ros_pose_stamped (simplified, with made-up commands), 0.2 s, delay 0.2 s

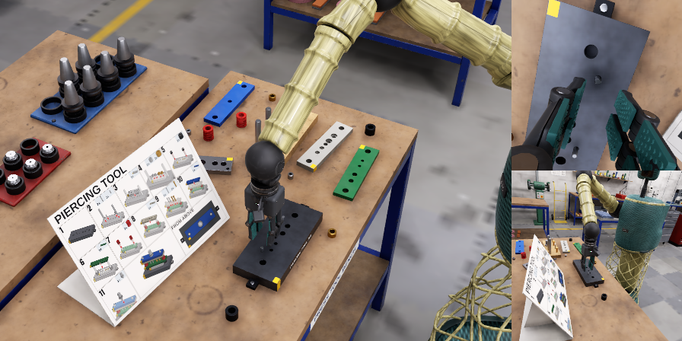R 755 100 79, 0 0 -100, 93 -38 0, 36. Base. Camera 651 1275 1387, 8 -73 -68, -99 -10 0
pose: {position: {x: 0.7552, y: 0.1001, z: 0.0791}, orientation: {x: -0.830, y: -0.558, z: 0.001, w: 0.002}}
gripper: {position: 0.0358}
base: {forward: 0.0000, left: 0.0000, turn_left: 0.000}

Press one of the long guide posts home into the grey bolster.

pose: {position: {x: 0.7671, y: 0.0192, z: 0.1417}, orientation: {x: -0.830, y: -0.558, z: 0.002, w: 0.002}}
base: {forward: 0.0003, left: 0.0000, turn_left: 0.000}
